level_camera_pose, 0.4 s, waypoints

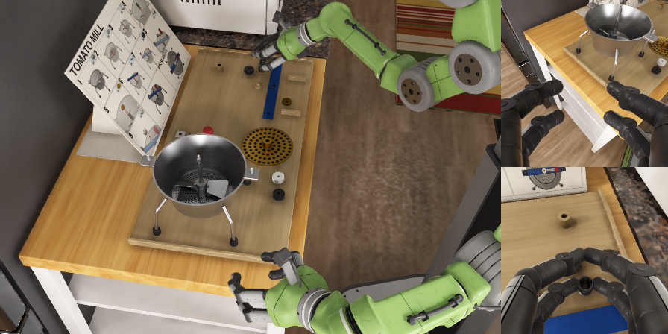R 28 943 1213, -73 64 24, 31 0 95, 0, tips 18 -5 146, 18 6 146, -18 15 146, -18 -13 146. L 12 781 438, -51 58 64, 78 0 62, 44, tips 18 30 146, 18 -30 146, -18 -30 146, -18 30 146. Base. Camera 1003, 0 76 65, 100 0 0
R507736553427564524531500595000t500500500i500500500m500500500r500500500 L503695360449558564578500562044t500500500i500500500m500500500r500500500 B500500500

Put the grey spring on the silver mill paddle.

R507731553427564524531500595000t500510495i500483491m500480491r500520491 L503695359449558564578500562046t500501500
